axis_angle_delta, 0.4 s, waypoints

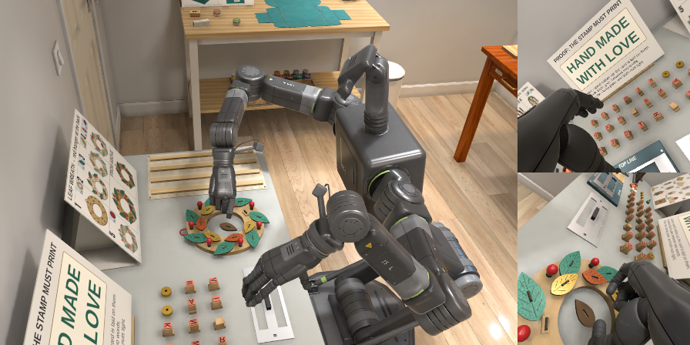R 460 5 885, 0 0 -100, 13 99 0, 23, tips 17 21 107, 16 75 108, 7 43 74, -10 40 66, -21 39 59. L 424 480 1109, 2 0 -100, -100 0 -2, 96, tips 15 12 123, 21 -106 124, 4 -106 125, -13 -107 122, -28 -104 102. Base. Camera 597 1098 1898, -16 -77 -62, -98 17 3

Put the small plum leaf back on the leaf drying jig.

right position: 0.4 0.5 -1.1; rotation: 0.00 0.00 -1.00 20.5; gripper: 1.9; thumb: 0.1 0.2 0.0; index: 0.1 -0.4 -0.1; middle: -0.1 0.0 0.0; ring: 0.0 0.0 0.0; little: 0.0 -0.1 0.0
left position: 0.0 0.0 0.0; rotation: 1.00 -0.06 0.06 0.1
base: 0.0 0.1 0.0
